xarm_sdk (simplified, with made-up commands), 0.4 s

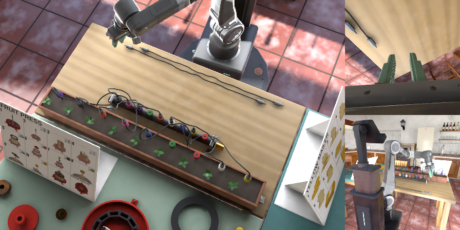R 383 -371 166, 8 -29 -95, 88 -42 20, 24. Base. Camera 1107 189 1519, -34 -16 -92, -36 93 -3
arm.set_servo_cartesian([383.4, -370.5, 166.3, 168.1, 13.0, 61.8])
arm.set_gripper_position(187)
base.move(0.0, 0.0, 0.0)

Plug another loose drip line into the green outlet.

arm.set_servo_cartesian([333.9, -358.0, 110.6, 171.2, 28.1, 70.5])
